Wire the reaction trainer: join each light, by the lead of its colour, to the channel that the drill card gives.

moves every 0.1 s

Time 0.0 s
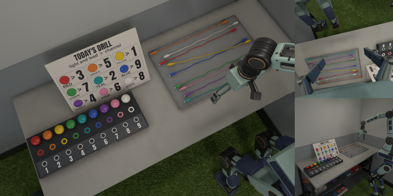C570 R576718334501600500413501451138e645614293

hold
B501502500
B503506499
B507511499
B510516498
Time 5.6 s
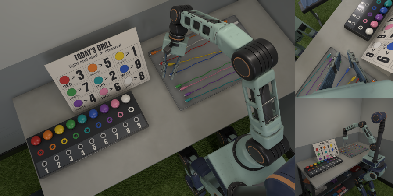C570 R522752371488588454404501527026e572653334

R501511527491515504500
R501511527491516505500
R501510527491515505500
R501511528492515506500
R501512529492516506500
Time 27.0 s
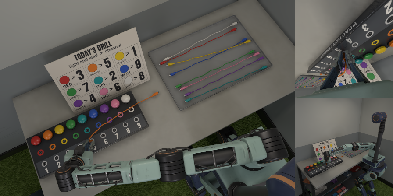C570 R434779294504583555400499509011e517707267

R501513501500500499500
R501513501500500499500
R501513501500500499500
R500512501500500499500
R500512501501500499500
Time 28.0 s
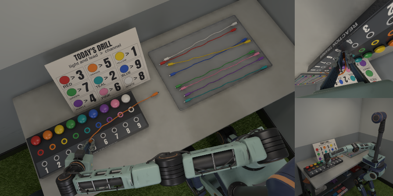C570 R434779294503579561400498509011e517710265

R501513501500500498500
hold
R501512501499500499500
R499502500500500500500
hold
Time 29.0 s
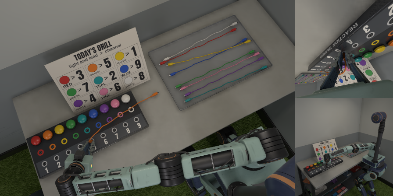C570 R434779294504578563400498509011e517712264

R499501501499500500500
R499501501496500500500
R499500502493499500500
R499500502491499500500
R499502502490500500500
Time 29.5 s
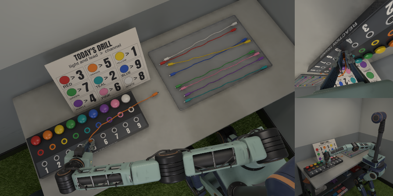C570 R434778294504583556400499508011e517706267

R499507502493500500500
R499512501497500500500
R499515500
R499516500
R499516500
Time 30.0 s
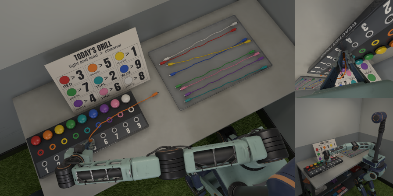C570 R434779295504585552400499509011e517706269

hold
hold
R499510500498499500500
R499505500
R499503502493500500500
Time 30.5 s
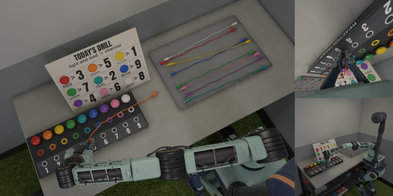C570 R434779295504586552400499508011e517704268

R499503504489500501500
R499505503491500501500
R499508501
R499511500
R499513500
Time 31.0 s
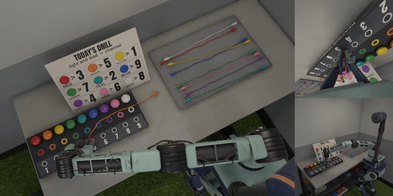C570 R434778296504590543400500509011e517700272

hold
R499510500
hold
hold
R499505500
R499502500
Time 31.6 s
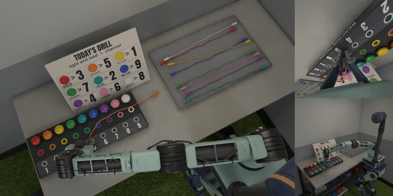C570 R434779296504590542400500509011e517700272

R499501500
hold
hold
R499501500500499500515
hold
hold
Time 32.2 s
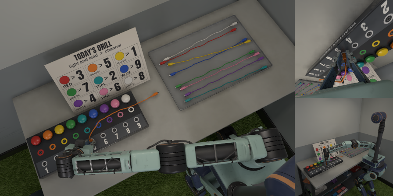C570 R434780296504591542400500508023e517700272

hold
R500498500
R500495498
R499488496
R499480493
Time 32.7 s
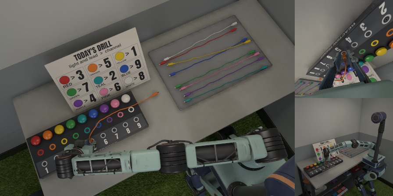C570 R433777295503591542400500508026e517699272

R500473493500501500503
R502466496
R506465505500503500500
R511467514501506500500
R518476522502509499500
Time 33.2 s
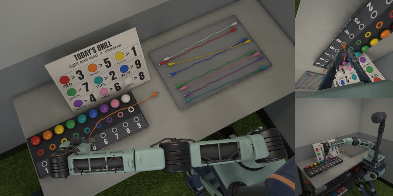C570 R436760296505591542401499513029e520691273

R526487528502512499500
R532498532503514499500
R536505533503516498500
R537509533503517498500
R538509534503517498500
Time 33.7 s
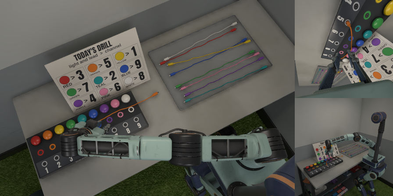C570 R453758313518588544408500539029e525678276

R539509534503517498500
R539509534503517498500
R537509533503516497500
R538510535503515497500
R538510534503514497500
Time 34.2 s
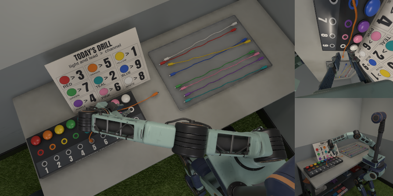C570 R474764333535585540424500565029e528673282

R538509533503513497500
R537511533502511497500
R535513532502510497500
R531515528502509497500
R524518521502506498500
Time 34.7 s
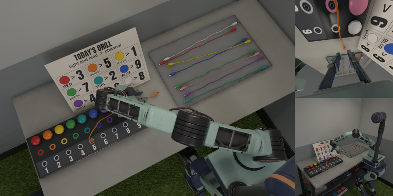C570 R493770350547581535440500580029e528672290

R516517514501503499500
R508513507
R503508502500501500500
R501504500
hold
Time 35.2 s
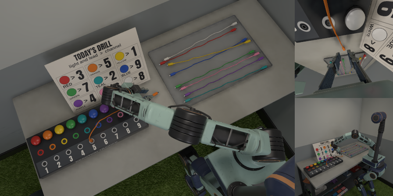C570 R498776355549580534443500582029e527675292

hold
R504505502500498500500
R509512505500496500500
R514519508500495500500
R515521510500494500500
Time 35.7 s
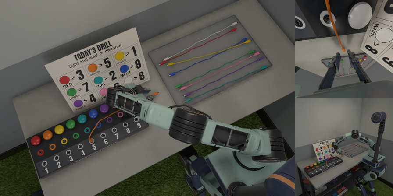C570 R501781357548580536439500579029e527674292

R512519507
R507515504500498500500
R502510502
R501506501
R500504500
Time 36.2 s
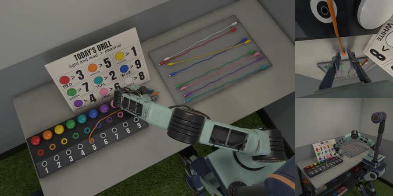C570 R505788359546580538436500577029e526676292

hold
hold
R500499500500500500480
hold
hold
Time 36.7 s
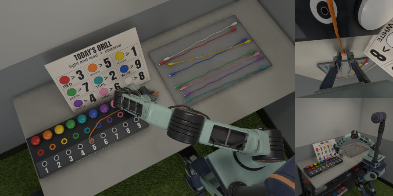C570 R505789359546580538436500577015e526676292

hold
R500501500
R500503500
R500506500
R500508500
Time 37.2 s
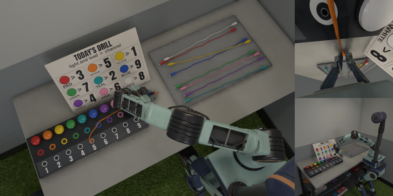C570 R505790359546580538436500577012e526677292

R500508500
hold
R501505501500500501494
R501505501500500501494
R501505501499500500494
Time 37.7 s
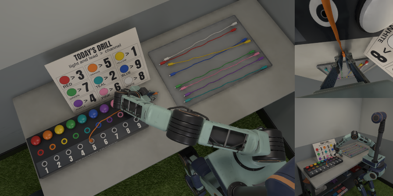C570 R505790359546580539436500577011e525677292

R501505501499500500500
hold
hold
R501502501
R500497500
R497488499499500502500
